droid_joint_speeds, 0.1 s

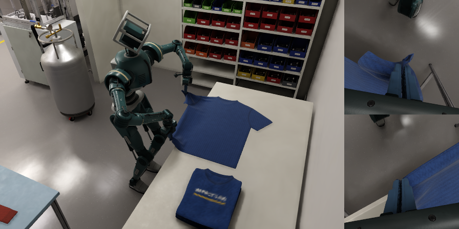R joints 83 54 -108 113 82 -62 75, 391 -197 861, -1 16 -99, 26 95 16, 4. L joints 35 77 -52 133 78 -79 68, 304 266 910, 0 -17 -99, -27 95 -16, 4. Torso joints 428. Base. Camera 1021 -1417 2156, -35 70 -63, 90 43 -3

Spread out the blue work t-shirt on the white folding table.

[-0.06, 0.16, 0.10, -0.04, 0.17, 0.15, 0.14, 0.98, 0.04, 0.07, 0.12, -0.13, 0.31, 0.11, 0.12, 0.98, 0.000, 0.000, 0.000, 0.00]
